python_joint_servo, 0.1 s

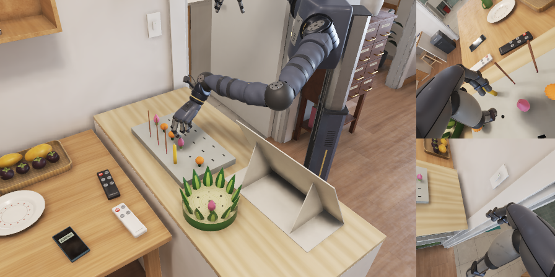R joints 145 56 -112 136 92 -78 78, 402 -181 455, 0 0 -100, 100 0 0, 96, tips 15 -12 123, 21 106 124, 4 106 125, -13 107 122, -28 104 102. L joints 59 58 -75 100 34 -79 91, 565 369 145, 0 0 -100, -73 -69 0, 31, tips 15 -23 124, 24 -70 125, 6 -70 126, -10 -41 66, -21 -39 59. Torso joints 821. Base. Camera 411 1485 959, 4 -80 -60, -100 -6 2
right.servo_j([2.528, 0.975, -1.955, 2.367, 1.604, -1.362, 1.356])
right.gripper.move(0.096)
right.move_thumb(0.015, -0.012, 0.123)
right.move_index(0.021, 0.106, 0.124)
right.move_middle(0.004, 0.106, 0.125)
right.move_ring(-0.013, 0.107, 0.122)
right.move_little(-0.028, 0.104, 0.102)
left.servo_j([1.024, 1.012, -1.316, 1.741, 0.597, -1.383, 1.597])
left.gripper.move(0.031)
left.move_thumb(0.015, -0.023, 0.124)
left.move_index(0.024, -0.070, 0.125)
left.move_middle(0.006, -0.070, 0.126)
left.move_ring(-0.010, -0.041, 0.066)
left.move_little(-0.021, -0.039, 0.059)
torso.move(0.821)
base.move(0.000, 0.000, 0.000)

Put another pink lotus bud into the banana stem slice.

right.servo_j([2.528, 0.974, -1.955, 2.368, 1.605, -1.362, 1.357])
left.servo_j([1.014, 0.873, -1.315, 1.660, 0.556, -1.486, 1.703])
left.move_ring(-0.010, -0.040, 0.065)
